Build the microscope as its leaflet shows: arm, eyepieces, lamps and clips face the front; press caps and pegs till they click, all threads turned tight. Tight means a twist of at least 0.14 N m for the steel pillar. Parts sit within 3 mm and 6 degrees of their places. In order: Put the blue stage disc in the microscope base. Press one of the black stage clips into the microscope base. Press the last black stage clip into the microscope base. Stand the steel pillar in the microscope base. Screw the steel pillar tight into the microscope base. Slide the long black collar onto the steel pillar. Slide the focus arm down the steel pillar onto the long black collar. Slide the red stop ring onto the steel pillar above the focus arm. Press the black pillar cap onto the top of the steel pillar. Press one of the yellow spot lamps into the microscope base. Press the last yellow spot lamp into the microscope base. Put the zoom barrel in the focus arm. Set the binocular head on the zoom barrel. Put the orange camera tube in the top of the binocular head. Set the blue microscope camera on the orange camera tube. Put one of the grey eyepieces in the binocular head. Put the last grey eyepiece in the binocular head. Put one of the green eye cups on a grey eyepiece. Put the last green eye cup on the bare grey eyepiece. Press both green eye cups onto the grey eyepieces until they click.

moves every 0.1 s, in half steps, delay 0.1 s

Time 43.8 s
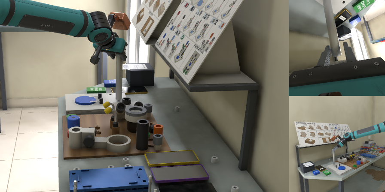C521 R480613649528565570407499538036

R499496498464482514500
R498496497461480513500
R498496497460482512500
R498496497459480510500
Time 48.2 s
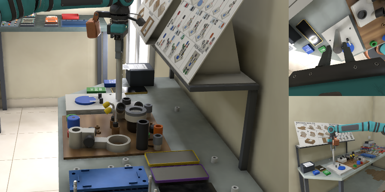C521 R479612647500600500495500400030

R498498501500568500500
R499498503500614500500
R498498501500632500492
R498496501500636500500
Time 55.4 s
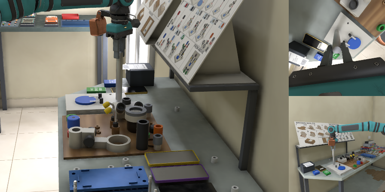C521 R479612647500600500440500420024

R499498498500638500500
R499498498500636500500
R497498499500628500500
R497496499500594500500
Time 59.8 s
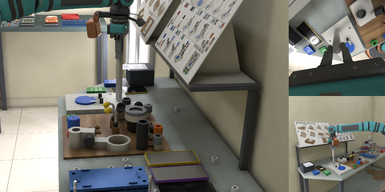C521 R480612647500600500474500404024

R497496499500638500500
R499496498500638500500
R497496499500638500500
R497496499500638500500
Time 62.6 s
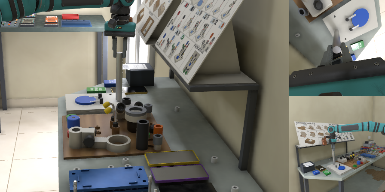C521 R480612647500600500401499511024

hold
hold
hold
R496496498500458500510
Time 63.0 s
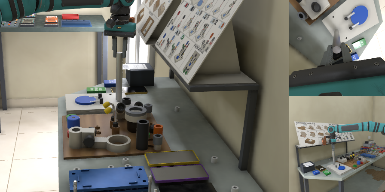C521 R480612647500600500401499517024

R496496498500414500507
R496496498500380500500
R499498498500368500500
R501498497500366500500
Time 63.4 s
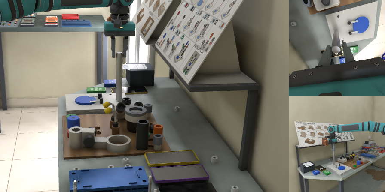C521 R479611647500600500404500472031

R501498497500364500500
R498498497500364500500
R498498497500364500500
R499498498500364500500
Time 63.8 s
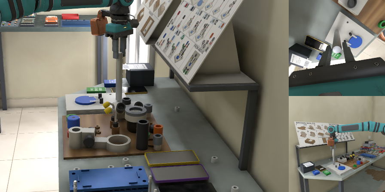C521 R479612647500600500450500413031

R501496497500378500486
R501496497500450500500
R500498500500532500500
R500496500500596500500
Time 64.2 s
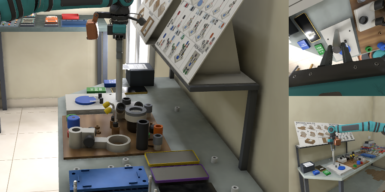C521 R479612647500600500502500400024

R500496500500624500492
R500496500500634500500
R499496498500638500500
R499496498500638500500
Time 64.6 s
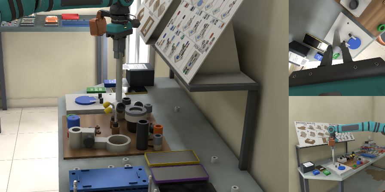C521 R480612647500600500440500420024

R499496498500638500500
R499496498500636500500
R498496497500622500510
R498496497500550500507
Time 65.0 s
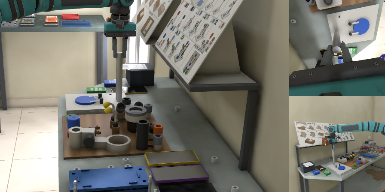C521 R480612647500600500401500485024

R498496497500468500500
R499498498500404500500
R499498498500376500500
R499498498500368500500
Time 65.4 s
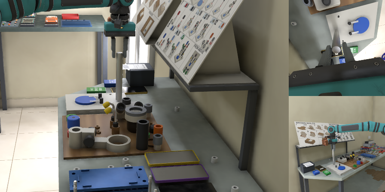C521 R480612647500600500404500471031

R499496498500366500500
R498496497500364500500
R498496497500364500500
R500498496498364501500
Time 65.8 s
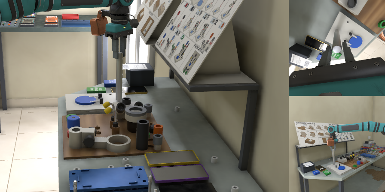C521 R479612647500600500450500413031

R501498497498378501486
R501498497498450501500
R499498498500532500500
R498498501500596500500
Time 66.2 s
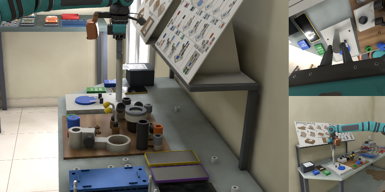C521 R479612647500600500501500400024

R500498500500624500500
R500498500502634499492
R499498498502636499500
R499498498502636499500
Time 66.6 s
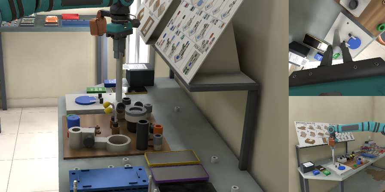C521 R480612647500600500439500420024

R499496498502636499500
R499496498502636499500
R498496497502622499510
R496496498500552500507
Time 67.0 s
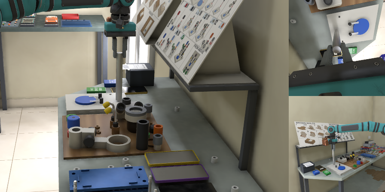C521 R480612647499600500401499484024

R496496498500468500500
R499498498500404500500
R501498497500376500500
R501498497500368500500
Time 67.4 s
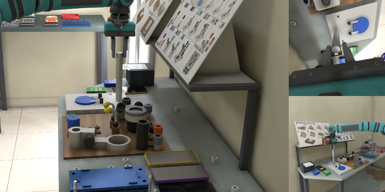C521 R479612647499600500404499471031

R499498498500366500500
R499498498500364500500
R499496498500364500500
R498496497501364502500
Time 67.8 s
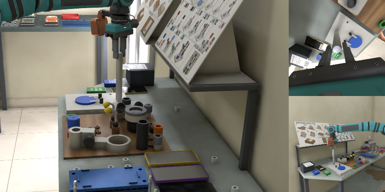C521 R479612647500600500450500413031

R500496496501378502486
R501498497500448500500
R499498498500532500500
R500498500500596500500
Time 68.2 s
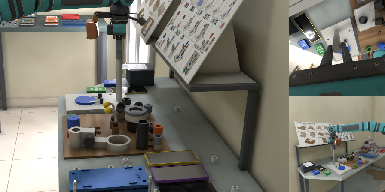C521 R479612647500600500502500400024

R500498500500624500500
R500498500500634500492
R499498498500636500500
R499498498500636500500
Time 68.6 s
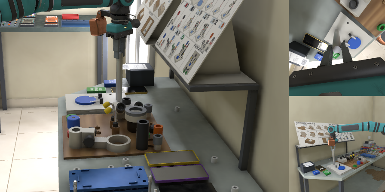C521 R480612647500600500440500420024

R499498498500636500500
R499498498500636500500
R498498497500630500500
R498498497500594500500
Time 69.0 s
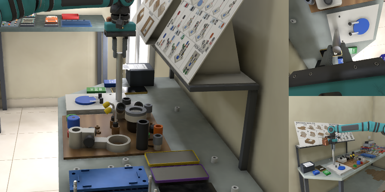C521 R480612647500600500401500484024

hold
hold
hold
hold
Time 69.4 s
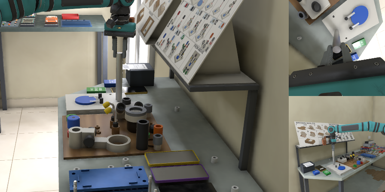C521 R480612647500600501401500516024

hold
R496496498500458500510
R496496498500414500507
R496496498500380500500
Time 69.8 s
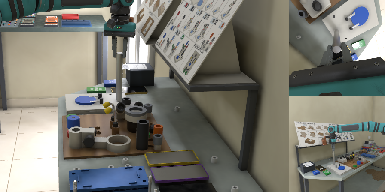C521 R480612647500600501400500506033

R498498497500368500500
R501498497500366500500
R501498497500366500500
R499498498500364500500
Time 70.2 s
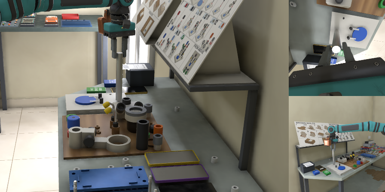C521 R479612647500600500421500438031

R499498498498364501500
R498498497498364501500
R499496498500378500486
R498496497500450500500
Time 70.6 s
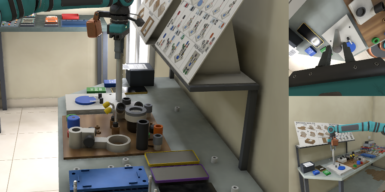C521 R479612647500600500486500401031

R499496498500532500500
R500496500500596500500
R500496500500624500500
R499496498500634500492
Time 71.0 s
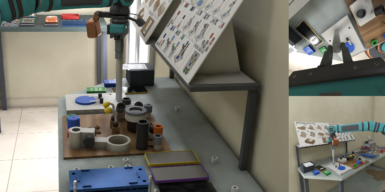C521 R479612647500600500473500404024

R499496498500636500500
R499496498500638500500
R499496498500636500500
R498496497500636500500
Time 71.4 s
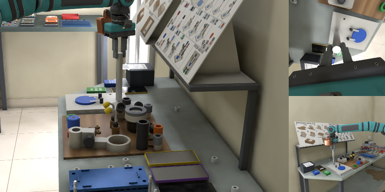C521 R480612647500600500414500449024

R498496497500622500510
R498496497500550500507
R498496497500468500500
R499498498500404500500
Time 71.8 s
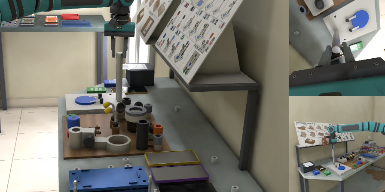C521 R479612647500600500400500500031

R499498498500376500500
R499498498500368500500
R499496498500366500500
R499496498500364500500
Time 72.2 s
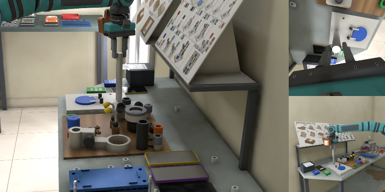C521 R479612647500600500421500438031

R500496496500364500500
R500498496500364500500
R500498496500378500486
R499498498500450500500
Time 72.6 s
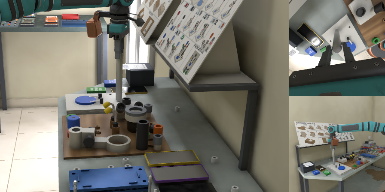C521 R479612647500600500486500401031

R499498498500532500500
R500498500500596500500
R500496500500624500500
R499496498500634500492
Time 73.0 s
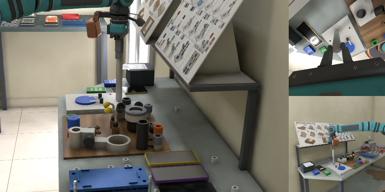C521 R479612647500600500473500404024

R499496498500636500500
R499496498500636500500
R499496498500636500500
R498496497500636500500
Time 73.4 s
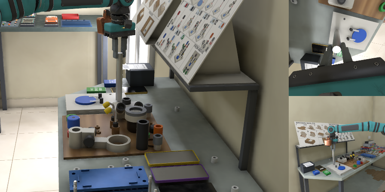C521 R480612647500600500414500449024

R498496497500622500510
R496496498500550500507
R498496497500468500500
R499498498500404500500
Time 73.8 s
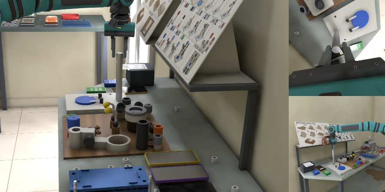C521 R479612647500600500400500500031

R499498498500376500500
R499498498500368500500
R499498498500366500500
R500498496500364500500
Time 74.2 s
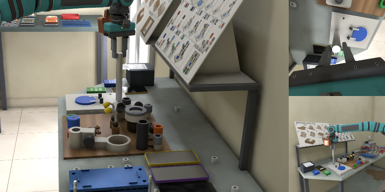C521 R479612647500600500421500438031

R500498496500364500500
R500496496498364501500
R499496498498378501486
R499496498500448500500
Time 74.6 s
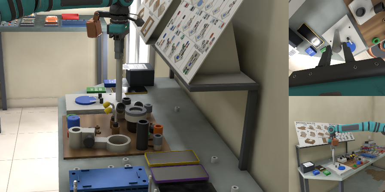C521 R479612647500600500486500401031

R499498498500532500500
R500498500500596500500
R500498500500624500500
R499498498500634500492
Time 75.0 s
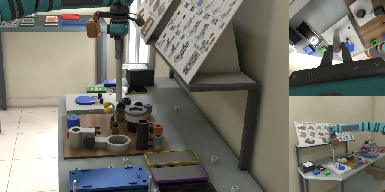C521 R479612647500600500473500404024

R499498498502636499500
R499498498502636499500
R499498498500636500500
R499498498500636500500
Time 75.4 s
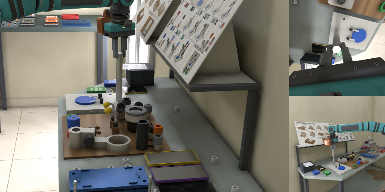C521 R480612647500600500414500449024

R498498497500628500500
R498496497500592500500
R496496498500552500500
hold
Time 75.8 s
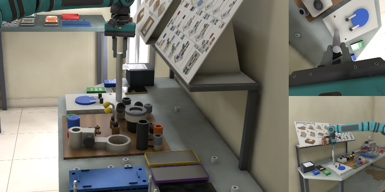C521 R480612647499600500401499511024

hold
hold
hold
R495496496500456500510
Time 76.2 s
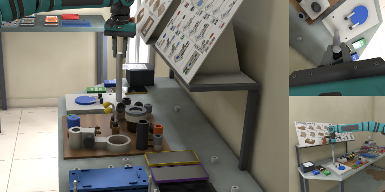C521 R480612647499600500401499517024

R495496496500414500507
R496496498500380500500
R499498498500368500500
R501498497500366500500
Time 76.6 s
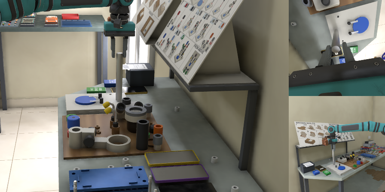C521 R479611647500600500404500472031

R501498497500364500500
R500498496500364500500
R499498498500364500500
R499498498500364500500
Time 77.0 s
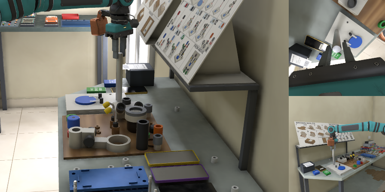C521 R479612647500600500450500413031

R499496498500378500486
R499496498500450500500
R500496500500532500500
R500496500500596500500
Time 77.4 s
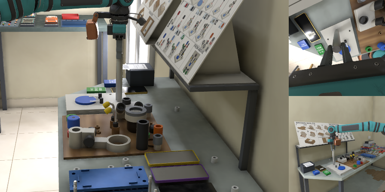C521 R479612647500600500502500400024

R500496500500624500492
R499496498500634500500
R499496498500638500500
R499496498500638500500
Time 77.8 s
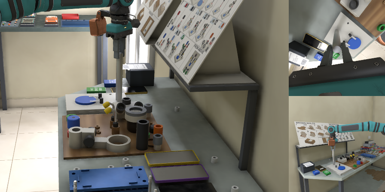C521 R479612647500600500440500420024

R499496498500636500500
R498496497500636500500
R498496497500622500510
R498496497500552500507
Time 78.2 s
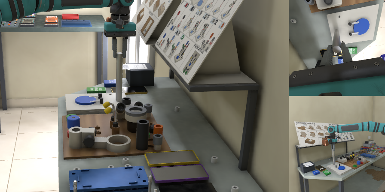C521 R480612647500600500401500484026

R498496497500468500500
R499498498500404500500
R499498498500376500500
R499498498500368500500
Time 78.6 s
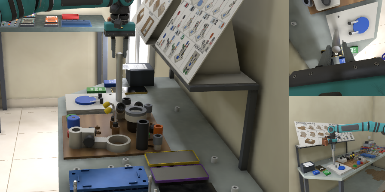C521 R479612647500600500404500471031

R501498497500366500500
R500498496500364500500
R500496496500364500500
R498496497498364501500
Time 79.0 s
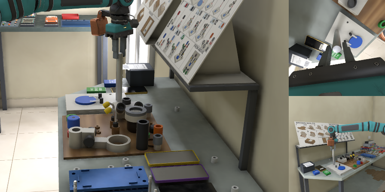C521 R479612647500600500450500413031

R499496498498378501486
R499498498498448501500
R500498500500530500500
R500498500500596500500
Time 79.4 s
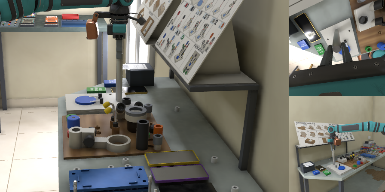C521 R479612647500600500502500400024

R500498500500626500492
R499498498500636500500
R499498498502636499500
R499498498502636499500
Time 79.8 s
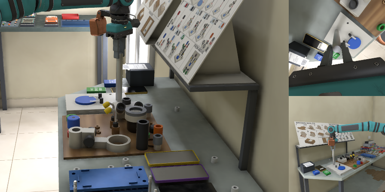C521 R479612647500600500439500420024

R499498498502636499500
R498498497502636499500
R498498497502622499510
R498498497500554500507
